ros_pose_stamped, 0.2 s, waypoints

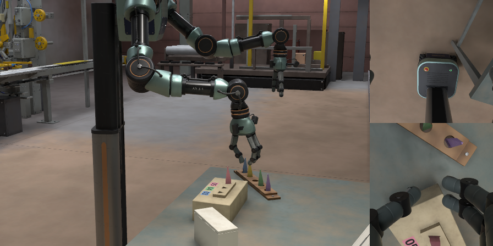R 436 -434 949, 15 4 -99, 78 -62 10, 23, tips 0 -20 146, 12 20 146, -12 20 146. L 614 92 1105, 0 0 -100, 0 -100 0, 126, tips 0 75 145, 12 -74 147, -12 -74 147. Base. Camera 298 -1989 1395, -4 98 -20, 100 4 0
right_pose: {position: {x: 0.4364, y: -0.4335, z: 0.9487}, orientation: {x: 0.898, y: 0.433, z: 0.078, w: 0.016}}
right_gripper: {position: 0.0228}
right_thumb: {thumb_x: 0.0000, thumb_y: -0.0204, thumb_z: 0.1458}
right_index: {index_x: 0.0115, index_y: 0.0196, index_z: 0.1461}
right_middle: {middle_x: -0.0115, middle_y: 0.0196, middle_z: 0.1462}
left_pose: {position: {x: 0.6142, y: 0.0920, z: 1.1046}, orientation: {x: -1.000, y: 0.000, z: 0.001, w: 0.001}}
left_gripper: {position: 0.1261}
left_thumb: {thumb_x: 0.0000, thumb_y: 0.0751, thumb_z: 0.1454}
left_index: {index_x: 0.0115, index_y: -0.0741, index_z: 0.1465}
left_middle: {middle_x: -0.0115, middle_y: -0.0741, middle_z: 0.1465}
base: {forward: 0.0000, left: 0.0000, turn_left: 0.000}

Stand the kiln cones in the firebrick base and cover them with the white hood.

right_pose: {position: {x: 0.4659, y: -0.3970, z: 0.9331}, orientation: {x: 0.925, y: 0.371, z: 0.076, w: 0.023}}
right_gripper: {position: 0.0221}
right_thumb: {thumb_x: 0.0000, thumb_y: -0.0203, thumb_z: 0.1458}
right_index: {index_x: 0.0115, index_y: 0.0194, index_z: 0.1461}
left_pose: {position: {x: 0.6138, y: 0.0918, z: 1.1047}, orientation: {x: -1.000, y: 0.000, z: 0.001, w: 0.000}}
base: {forward: 0.0000, left: -0.0001, turn_left: 0.000}
